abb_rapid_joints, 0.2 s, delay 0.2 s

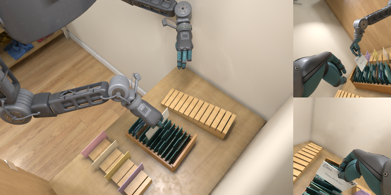R joints 4 11 -51 104 -16 -65 56, 412 43 237, 6 17 -98, 100 6 7, 0, tips 15 41 124, 24 53 125, 6 53 125, -10 43 56. L joints -36 12 25 117 90 -63 -80, 331 287 292, 35 -37 -86, -60 62 -51, 8, tips 15 -35 124, 24 -58 125, 6 -58 125, -10 -40 66. Torso joints 749. Base. Camera 693 -222 1063, -40 33 -86, 71 70 -7
T_ROB_R: MoveAbsJ [4.0,11.4,-51.4,104.4,-16.5,-65.2,56.4], vmax, fine, tool0;
T_ROB_R: g_MoveTo 0.0;
T_ROB_R: Set_thumb [15.0,40.5,124.2];
T_ROB_R: Set_index [23.7,53.3,125.3];
T_ROB_R: Set_middle [6.2,52.9,125.2];
T_ROB_R: Set_ring [-10.1,42.7,55.7];
T_ROB_L: MoveAbsJ [-36.1,12.4,24.7,117.5,89.9,-62.7,-80.4], vmax, fine, tool0;
T_ROB_L: g_MoveTo 8.1;
T_ROB_L: Set_thumb [14.8,-35.3,124.1];
T_ROB_L: Set_index [23.9,-58.3,125.0];
T_ROB_L: Set_middle [6.4,-58.5,125.0];
T_ROB_L: Set_ring [-9.8,-39.9,65.7];
Set_torso [748.7];
Set_base [0.0,0.0,0.0];

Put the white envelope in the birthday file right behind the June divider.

T_ROB_R: MoveAbsJ [3.1,12.3,-51.6,102.7,-17.6,-60.6,57.5], vmax, fine, tool0;
T_ROB_R: Set_thumb [16.0,51.4,120.2];
T_ROB_R: Set_index [22.8,49.3,123.8];
T_ROB_R: Set_middle [6.1,47.6,123.1];
T_ROB_R: Set_ring [-10.0,42.4,55.9];
T_ROB_L: Set_thumb [14.8,-35.1,124.1];
T_ROB_L: Set_index [23.8,-58.0,124.9];
T_ROB_L: Set_middle [6.4,-58.0,124.9];
T_ROB_L: Set_ring [-9.8,-39.9,65.8];
Set_base [-0.2,0.0,0.0];
